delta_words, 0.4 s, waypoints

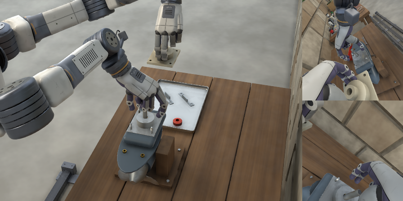R -35 764 927, 0 100 0, 96 0 -30, 64, tips 15 7 124, 24 87 125, 7 86 125, -10 40 66, -21 39 59. L 19 690 1107, 0 100 0, 16 0 99, 51, tips 15 -13 124, 24 -78 125, 6 -79 125, -10 -43 56, -22 -42 51. Base. Camera 1012, -2 62 78, 100 3 0

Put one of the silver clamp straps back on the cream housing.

R left 16 up 57 near 21 tipaway 0 open 1t500500500i500500500m500500500r500500499l500500500 L left 17 up 2 near 53 close 15t500488499i500505500m500506499r500501500l500500500 B500500500
